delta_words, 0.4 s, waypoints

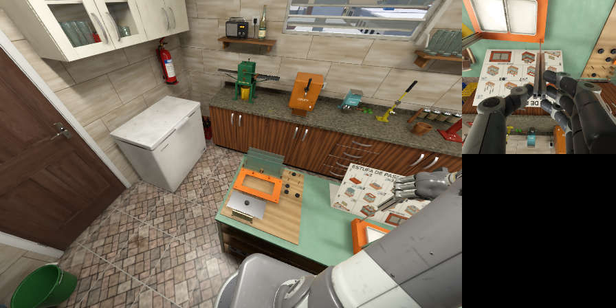R 718 568 322, 13 94 31, -92 -1 40, 18, tips 0 -21 177, 30 15 177, 0 21 179, -30 14 177. Base. Camera 934, 0 72 70, 100 0 0

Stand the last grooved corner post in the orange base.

R down 98 close 15t500505499i500500500m500491497r500500500 B500500500
